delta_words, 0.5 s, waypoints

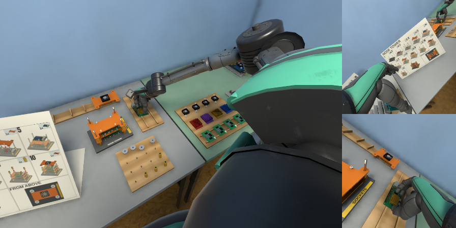R -122 550 536, -9 99 -6, -56 0 83, 36, tips 15 21 124, 24 72 125, 6 72 125, -10 40 66, -21 39 60. L -521 281 -92, 0 100 0, 30 0 -95, 96, tips 15 12 123, 21 -106 124, 4 -106 125, -13 -107 122, -28 -104 102. Base. Head -46 46. Camera 594, 2 74 67, 100 -3 0

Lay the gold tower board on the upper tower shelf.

R down 11 tipaway 0 open 1t500499500i500500500m500501500r500501500l500500500 L right 0 B500500500
